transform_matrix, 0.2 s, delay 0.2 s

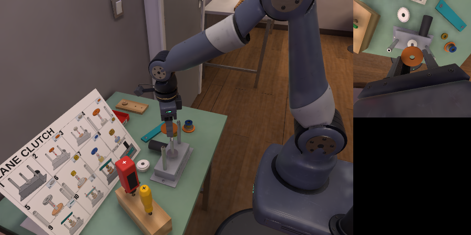R 483 36 991, -1 0 -100, 51 -86 0, 56. Base. Camera 204 578 1533, 32 -70 -64, -92 -40 -3
matrix: 0.859 0.513 -0.014 0.483 0.513 -0.859 -0.003 0.036 -0.013 -0.005 -1.000 0.991; gripper: 0.056
base: 0.000 0.000 0.000

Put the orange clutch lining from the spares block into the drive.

matrix: 0.670 0.742 -0.010 0.481 0.742 -0.670 -0.005 0.035 -0.010 -0.004 -1.000 0.983; gripper: 0.046
